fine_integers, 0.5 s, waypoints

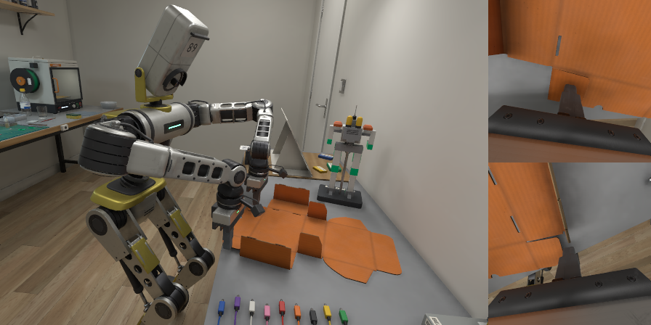R 404 -204 28, 0 0 -100, 1 -100 0, 0. L 403 59 20, 0 0 -100, 1 -100 0, 0. Base. Camera 637 -805 488, -30 90 -33, 94 34 6
40410,-20404,2833,31403,139,19,0,40314,5891,2004,31385,128,63,0,0,0,0

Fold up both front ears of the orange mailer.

40613,-19180,2788,31408,136,-4,4,40313,5915,656,31400,120,-22,0,3,-14,-4
